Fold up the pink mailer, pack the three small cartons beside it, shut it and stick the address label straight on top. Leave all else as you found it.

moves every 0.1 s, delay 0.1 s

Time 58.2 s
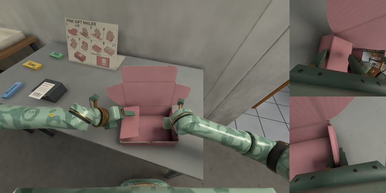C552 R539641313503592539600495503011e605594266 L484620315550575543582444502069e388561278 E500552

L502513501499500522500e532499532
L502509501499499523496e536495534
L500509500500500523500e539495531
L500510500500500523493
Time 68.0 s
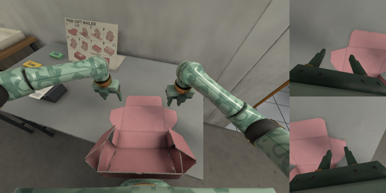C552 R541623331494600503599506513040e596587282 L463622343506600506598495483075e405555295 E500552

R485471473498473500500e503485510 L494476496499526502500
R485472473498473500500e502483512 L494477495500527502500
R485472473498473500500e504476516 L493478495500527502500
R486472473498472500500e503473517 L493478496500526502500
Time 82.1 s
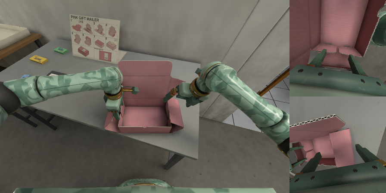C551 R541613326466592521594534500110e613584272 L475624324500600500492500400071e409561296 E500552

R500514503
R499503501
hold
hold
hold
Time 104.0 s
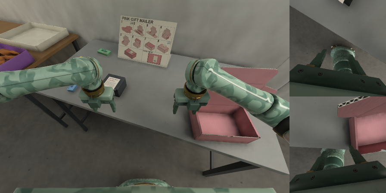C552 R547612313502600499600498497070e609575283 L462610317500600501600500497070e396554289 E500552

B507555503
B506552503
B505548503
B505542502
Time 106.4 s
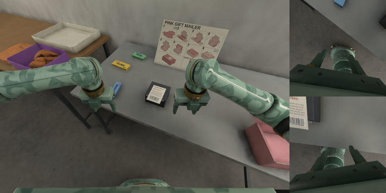C552 R547612313502600499600498497070e609575283 L462610317500600501600500497070e396554289 E500552

B521508515
B522509516
B523510517
B524509517
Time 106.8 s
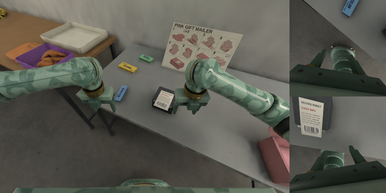C552 R547612313502600499600498497070e609575283 L462610317500600501600500497070e395554289 E500552

B525509517
B526511518
B526511519
B527511520
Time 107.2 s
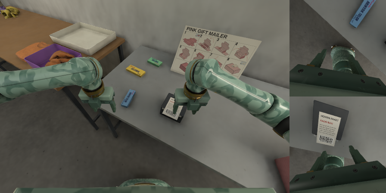C552 R547612313502600499600498497070e609575283 L462610317500600501600500497070e395554288 E500552

B527511520
B527511519
B528511520
B528511520
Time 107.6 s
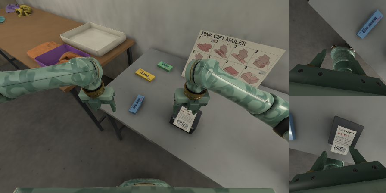C552 R547612313502600499600498497070e609575283 L462610317500600501600500497070e395554289 E500552

B528511520
B528511520
B527511520
B527511520
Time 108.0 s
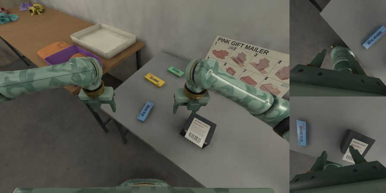C552 R547612313502600498600498497070e609575283 L462610317500600501600500497070e395554288 E500552

B527511520
B527511519
B526510518
B525510518
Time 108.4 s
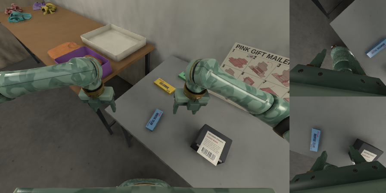C552 R547612313502600498600498497070e609575283 L462610317500600501600500497070e396554288 E500552

R500499499 B525510518
B524510517
B522509516
B521508516
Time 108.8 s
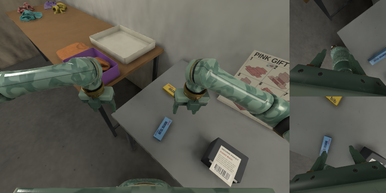C552 R547612313502600498600498497070e609575283 L462610317500600501600500497070e396554288 E500552

B521508515
B520508514
B518507513
B516507512
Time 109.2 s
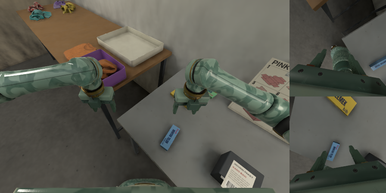C552 R547612313502600498600498497070e609575283 L462610317500600501600500497070e395554288 E500552

B516506511
B514505510
B512505509
B511505508
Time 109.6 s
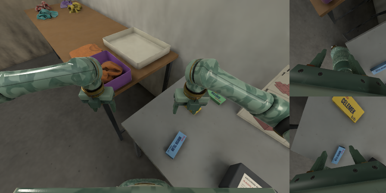C552 R547612313502600498600498497070e609575283 L462610317500600501600500497070e396554288 E500552

B509504507
B508503505
B506502504
B504501503
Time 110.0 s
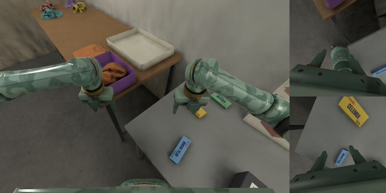C552 R547612313502600498600498497070e609575283 L462610317500600501600500497070e396554288 E500552

B503501502
hold
hold
hold
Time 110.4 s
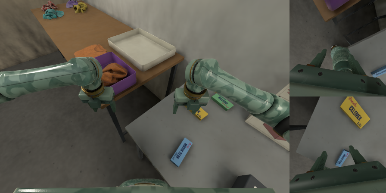C552 R547612313502600498600498497070e609575283 L462610317500600501600500497070e396554288 E500552

R525503510500495500515
R549507521500489500500e521509474
R558509524500487501500e519511472
R557509523500487501500e514510476
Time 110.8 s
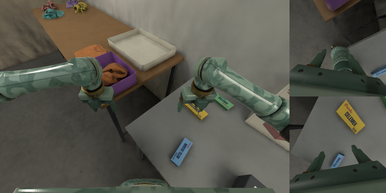C552 R558613317502600499600498505085e614577278 L462610317500600501600500497070e396554288 E500552

R557508524500488500500e510509481
R557508524501488499500e505508486
R558509524501487499500e501508490
R558509524501487500500e496507496
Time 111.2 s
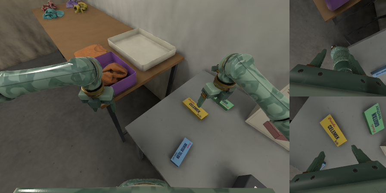C552 R583617328501600498597500525085e618580269 L462610317500600501600500497070e396554288 E500552

R558508524500488500500e493505503
R557508524500488500500
R557509524501487499500
R553508522502488499500
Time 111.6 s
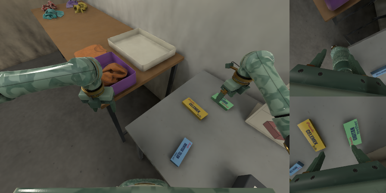C552 R609621339499600498590502543085e615582270 L462610317500600501600500497070e395554288 E500552

R533504513501493499500
R511500505
hold
R500499500501500499500
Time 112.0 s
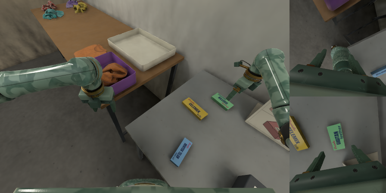C552 R623624345499600498585501553085e613579276 L462610317500600501600500497070e395554288 E500552

R500500499
hold
R499503501500500500492
R495521509
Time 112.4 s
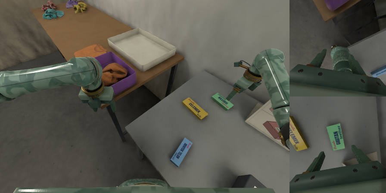C552 R623624345500600499585500553085e614579275 L462610317500600501600500497070e395554288 E500552

R492540516
R493539513
R497527506
R499521501
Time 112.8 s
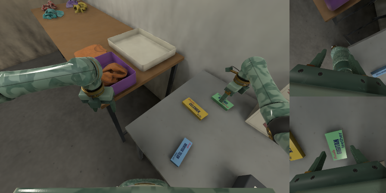C552 R621637350500600498585501553077e608580280 L462610317500600501600500497070e396554288 E500552

R500518500501500500460
R500511500501500500460
R499503500501500500460
R500501500500500500490
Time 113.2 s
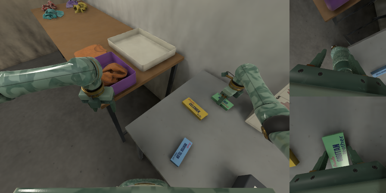C552 R621644350500600499585500553055e606581281 L462610317500600501600500497070e396554288 E500552

R500500500500500500490
R500494500500500500490
R500485500
R500470499
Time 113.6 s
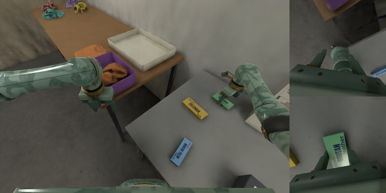C552 R621644350500600499585500553054e606581281 L462610317500600501600500497070e395554288 E500552

R500459499
R501455499500500500500
R500457500
R500473500
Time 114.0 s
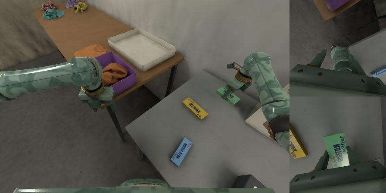C552 R621628350500600500585500553054e609579280 L462610317500600501600500497070e395554288 E500552

R500491499
hold
hold
R492474492500506500500
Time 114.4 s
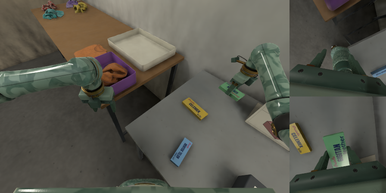C552 R621621350500600499585501553054e610577281 L462610317500600501600500497070e395554288 E500552

R483449484501512499500e524485489
R480441481500514499500e539463486
R479443479499515501500e538451489
R480444478498515502500e531448490
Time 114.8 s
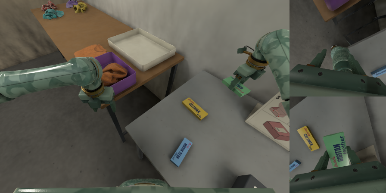C552 R615604346502600501592498540054e619570277 L462610317500600501600500497070e396554289 E500552

R480444478498514502500e523448493
R479444479499515502500e517447493
R479444479499515502500e512444493
R480442479499515501500e506445494
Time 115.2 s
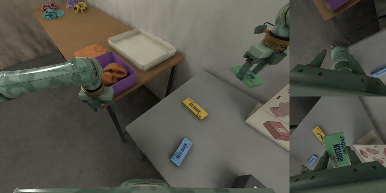C552 R606579337501600500598499519054e630547273 L462610317500600501600500497070e395554288 E500552

R482447480499514501500e502450494
R489467487499509501500e500469496
Re500489498
R500498500
